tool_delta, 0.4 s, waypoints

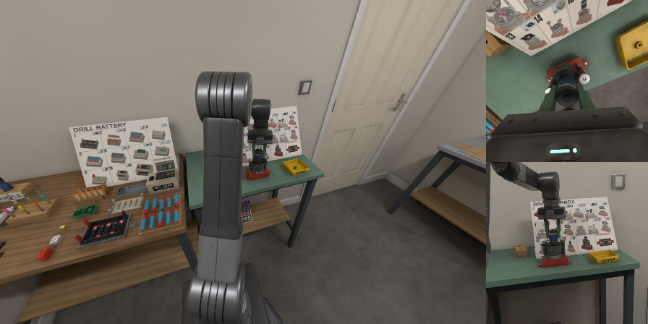R 77 442 662, 0 100 0, 100 0 -5, 37. Base. Camera 1427, 0 59 80, 100 0 0

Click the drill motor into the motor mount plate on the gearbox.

R499500513500500500490
